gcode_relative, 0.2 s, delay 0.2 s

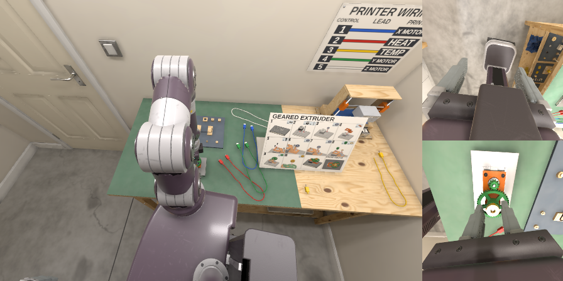R 99 -406 950, 1 0 -100, 35 -94 1, 34. L 387 145 1072, 0 0 -100, 0 -100 0, 94. Base. Head -79 58. Camera -47 -69 1695, 10 -52 -85, -98 -18 0

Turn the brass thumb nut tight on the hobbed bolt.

T1 G91 G1 X-0.6 Y-0.1 Z-0.7 A0.0 B0.5 C23.8 S33.7
